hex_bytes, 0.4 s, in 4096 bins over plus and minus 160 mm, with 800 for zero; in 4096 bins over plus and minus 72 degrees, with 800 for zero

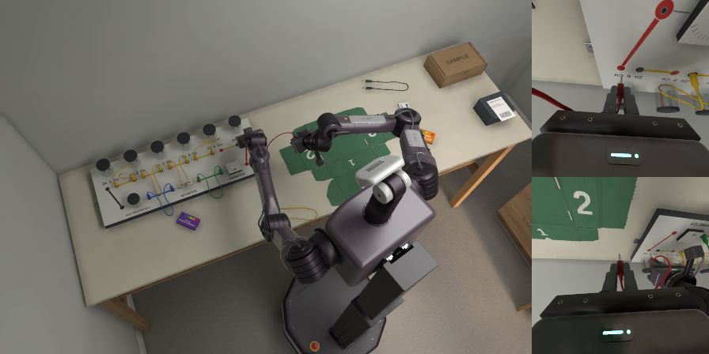R 117 1568 968, -37 77 53, -82 0 -58, 11. L -89 1661 1043, -24 77 60, -93 0 -37, 11. Base. Camera 2612, 0 89 45, 100 0 0

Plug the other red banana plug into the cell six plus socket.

800800800800800800FFF8327FD851800800800FFF800800800
